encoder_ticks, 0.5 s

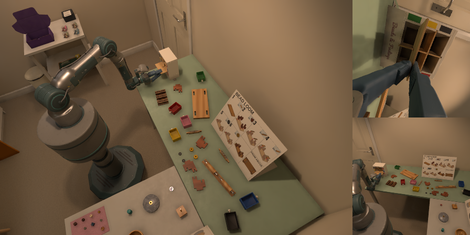R joints -3 79 97 31 -88 88, 724 -91 87, 88 -47 3, -3 2 100, 2. Torso joints 264. Base. Camera -55 -995 1164, 39 41 -82, 61 -78 -10
2012,2944,3151,2404,1042,3047,2,264,0,0,2048

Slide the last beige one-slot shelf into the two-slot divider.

2044,2958,3065,2374,1107,3015,0,264,0,0,2048
